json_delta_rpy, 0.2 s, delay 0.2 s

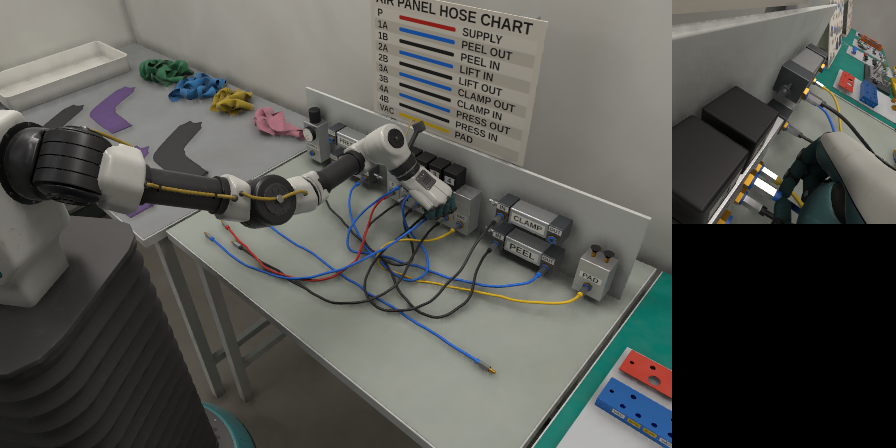R 447 -714 77, 20 -11 -97, -46 -89 0, 0, tips 17 36 107, 19 51 108, 6 45 62, -10 43 56, -22 42 51. Base. Camera -545 -738 854, 75 21 -63, 21 -98 -7

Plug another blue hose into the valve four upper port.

{"arm": {"position": {"x": -4.7, "y": 2.9, "z": -1.2}, "thumb": {"thumb_x": -2.3, "thumb_y": -11.9, "thumb_z": 10.1}, "index": {"index_x": -3.5, "index_y": 14.8, "index_z": 11.4}, "middle": {"middle_x": 0.0, "middle_y": -0.5, "middle_z": 4.3}, "ring": {"ring_x": 0.3, "ring_y": -1.5, "ring_z": 3.3}, "little": {"little_x": 0.2, "little_y": -0.9, "little_z": 2.6}}, "base": {"forward": 0.4, "left": -0.3, "turn_left": 0.1}}
